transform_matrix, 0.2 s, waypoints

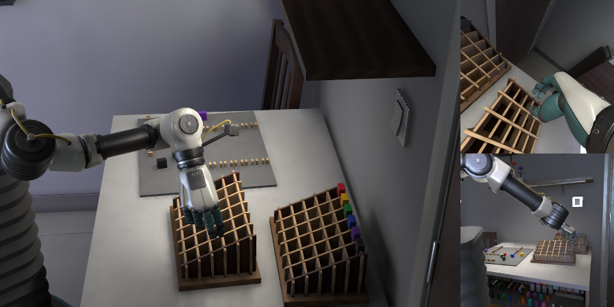R 331 -660 136, 17 -3 -99, -44 -90 -5, 26, tips 15 27 124, 24 70 126, 6 66 125, -10 40 66, -21 39 59. Base. Camera -372 -1644 1067, 51 68 -53, 79 -61 -1
matrix: 0.880 -0.443 0.170 0.331 -0.445 -0.895 -0.027 -0.660 0.164 -0.052 -0.985 0.136; gripper: 0.026; thumb: 0.015 0.027 0.124; index: 0.024 0.070 0.126; middle: 0.006 0.066 0.125; ring: -0.010 0.040 0.066; little: -0.021 0.039 0.059
base: 0.000 0.000 0.000

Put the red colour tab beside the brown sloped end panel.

matrix: 0.962 -0.222 0.160 0.347 -0.227 -0.974 0.012 -0.628 0.153 -0.048 -0.987 0.154; gripper: 0.025; index: 0.024 0.067 0.126; middle: 0.006 0.067 0.125
